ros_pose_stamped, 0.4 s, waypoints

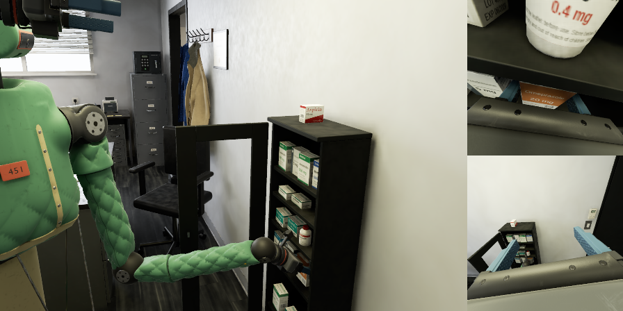R 567 -86 1649, 64 76 -11, 77 -62 15, 110. L 784 580 838, 61 62 -49, 71 -70 0, 73. Camera 1036 -561 1591, -42 86 -28, 90 44 1
right_pose: {position: {x: 0.5667, y: -0.0864, z: 1.6487}, orientation: {x: -0.650, y: -0.366, z: -0.625, w: 0.233}}
right_gripper: {position: 0.1100}
left_pose: {position: {x: 0.7843, y: 0.5797, z: 0.8382}, orientation: {x: -0.797, y: -0.335, z: -0.464, w: 0.194}}
left_gripper: {position: 0.0732}

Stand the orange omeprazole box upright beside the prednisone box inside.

right_pose: {position: {x: 0.5664, y: -0.0867, z: 1.6488}, orientation: {x: -0.649, y: -0.366, z: -0.625, w: 0.232}}
left_pose: {position: {x: 0.7896, y: 0.5859, z: 0.8274}, orientation: {x: -0.797, y: -0.335, z: -0.464, w: 0.194}}
left_gripper: {position: 0.0982}
